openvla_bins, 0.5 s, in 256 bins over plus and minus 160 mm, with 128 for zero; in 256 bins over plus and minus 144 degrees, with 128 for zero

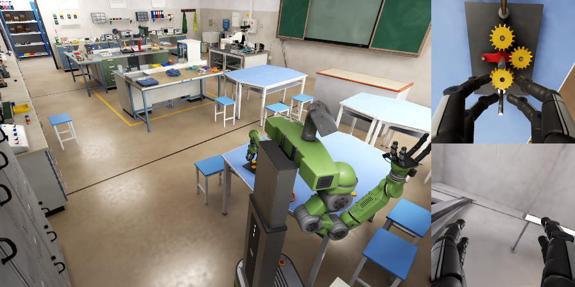R 765 -2 922, -6 -80 -60, -96 21 -19, 126, tips 18 -74 147, 18 74 147, -18 74 147, -18 -74 147. L 309 144 2039, 0 86 52, -77 33 -55, 38, tips 18 25 146, 18 -29 146, -18 -15 144, -18 15 144. Base. Camera 1233, 0 -86 -51

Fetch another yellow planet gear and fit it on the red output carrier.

128 128 128 128 128 128 255 128 128 128 128 128 128 128 128 128 128 128 128 127 130 132 127 128 129 46 128 128 128 128 128 128 128 128 128 128 128 128 128 128 128
